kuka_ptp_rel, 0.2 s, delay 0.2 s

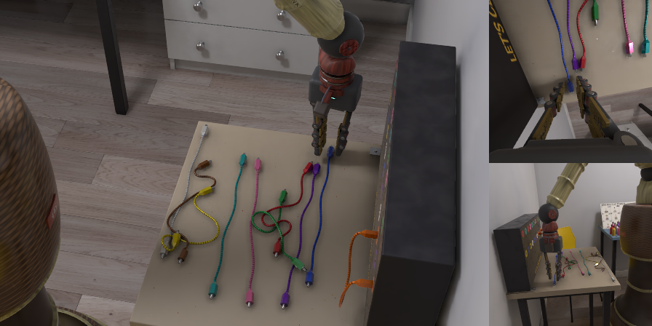R joints -22 56 24 61 1 38 -52, 692 275 802, 1 2 -100, -96 29 -1, 26. Torso joints 324. Camera 603 -798 1878, -5 68 -73, 100 7 -1

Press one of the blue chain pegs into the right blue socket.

PTP_REL {A1 0.02, A2 0.48, A3 -0.01, A4 -0.31, A5 0.00, A6 -0.15, A7 -0.02}
